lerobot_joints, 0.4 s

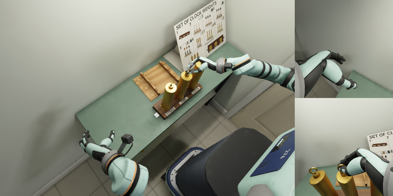R joints 26 45 -27 127 45 -59 114, 477 -96 259, 23 83 -50, 96 -26 0, 0, tips 12 38 103, 20 44 106, 7 44 105. L joints 9 59 9 135 59 -93 134, 469 349 322, 63 -44 -64, -58 -82 0, 66, tips 13 0 105, 20 -79 106, 5 -79 105. Torso joints 282. Base. Camera 265 337 866, 34 -31 -89, -65 -76 2
{"right_j1.pos": 25.7, "right_j2.pos": 45.4, "right_j3.pos": -27.2, "right_j4.pos": 127.2, "right_j5.pos": 44.5, "right_j6.pos": -59.5, "right_j7.pos": 113.7, "right_grip.pos": 0, "right_thumb_x.pos": 11.9, "right_thumb_y.pos": 37.5, "right_thumb_z.pos": 103.1, "right_index_x.pos": 20.3, "right_index_y.pos": 43.8, "right_index_z.pos": 105.6, "right_middle_x.pos": 6.7, "right_middle_y.pos": 43.8, "right_middle_z.pos": 105.2, "left_j1.pos": 8.6, "left_j2.pos": 59.0, "left_j3.pos": 9.2, "left_j4.pos": 134.9, "left_j5.pos": 59.1, "left_j6.pos": -92.7, "left_j7.pos": 134.3, "left_grip.pos": 82, "left_thumb_x.pos": 12.5, "left_thumb_y.pos": 0.0, "left_thumb_z.pos": 104.9, "left_index_x.pos": 19.9, "left_index_y.pos": -78.9, "left_index_z.pos": 105.7, "left_middle_x.pos": 5.3, "left_middle_y.pos": -79.0, "left_middle_z.pos": 105.2, "t1.pos": 281.9, "forward.pos": 0.0, "left.pos": 0.0, "turn_left.pos": 0.0}

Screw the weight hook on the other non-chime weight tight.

{"right_j1.pos": 23.7, "right_j2.pos": 38.8, "right_j3.pos": -26.5, "right_j4.pos": 129.7, "right_j5.pos": 36.2, "right_j6.pos": -70.5, "right_j7.pos": 122.4, "right_grip.pos": 0, "right_thumb_x.pos": 17.1, "right_thumb_y.pos": 63.3, "right_thumb_z.pos": 87.8, "right_index_x.pos": 15.4, "right_index_y.pos": 27.3, "right_index_z.pos": 97.3, "right_middle_x.pos": 3.4, "right_middle_y.pos": 29.5, "right_middle_z.pos": 96.6, "left_j1.pos": 8.7, "left_j2.pos": 58.9, "left_j3.pos": 9.1, "left_j4.pos": 134.8, "left_j5.pos": 59.1, "left_j6.pos": -92.7, "left_j7.pos": 134.3, "left_grip.pos": 82, "left_thumb_x.pos": 12.4, "left_thumb_y.pos": -0.1, "left_thumb_z.pos": 104.9, "left_index_x.pos": 19.9, "left_index_y.pos": -78.7, "left_index_z.pos": 105.7, "left_middle_x.pos": 5.2, "left_middle_y.pos": -78.9, "left_middle_z.pos": 105.3, "t1.pos": 281.8, "forward.pos": 0.0, "left.pos": -0.1, "turn_left.pos": 0.0}
